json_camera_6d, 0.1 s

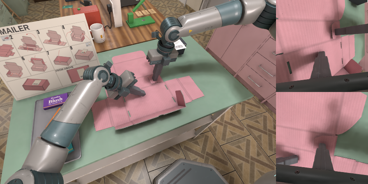R 88 -73 702, -13 60 79, 93 -19 31, 0. L 21 6 653, 63 22 75, 69 -60 -40, 0. Base. Camera 552, 0 -58 -82
{"right": {"position": [0.088, -0.073, 0.702], "rotation": [-0.335, -0.774, 0.538, 0.933, -0.191, 0.306], "gripper": 0.000}, "left": {"position": [0.021, 0.006, 0.653], "rotation": [-0.355, -0.771, 0.529, 0.694, -0.597, -0.403], "gripper": 0.000}, "base": [0.000, 0.000, 0.000]}

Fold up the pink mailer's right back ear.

{"right": {"position": [0.087, -0.084, 0.675], "rotation": [-0.335, -0.772, 0.540, 0.930, -0.180, 0.320], "gripper": 0.000}, "left": {"position": [0.024, 0.018, 0.672], "rotation": [-0.353, -0.767, 0.536, 0.710, -0.593, -0.381], "gripper": 0.000}, "base": [0.000, 0.000, 0.000]}
